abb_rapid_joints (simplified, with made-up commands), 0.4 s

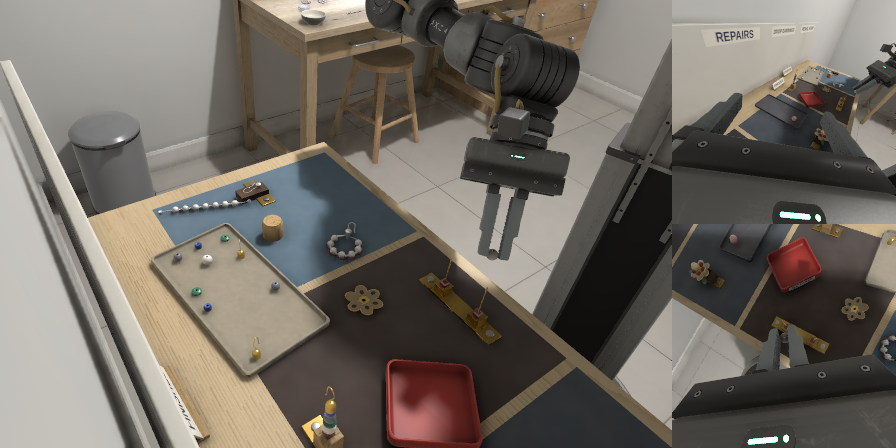R joints 5 34 -63 126 20 -69 -153, 373 -127 102, 56 25 -79, 40 -92 0, 13. L joints 67 46 -118 64 28 51 -107, 604 260 214, 24 -94 -24, -97 -23 -7, 110. Torso joints 945. Base. Camera 842 -10 507, -61 -46 -65, -63 77 4
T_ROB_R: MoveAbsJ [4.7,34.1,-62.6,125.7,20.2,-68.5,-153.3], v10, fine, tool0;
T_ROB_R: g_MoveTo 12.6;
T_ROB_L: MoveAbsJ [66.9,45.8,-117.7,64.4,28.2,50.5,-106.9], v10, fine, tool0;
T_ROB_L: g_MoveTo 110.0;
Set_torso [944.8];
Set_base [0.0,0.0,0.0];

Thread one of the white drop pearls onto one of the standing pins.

T_ROB_R: MoveAbsJ [4.6,33.8,-62.9,124.9,20.3,-67.5,-153.7], v20, fine, tool0;
T_ROB_R: g_MoveTo 0.0;
Set_base [-0.2,0.0,0.0];
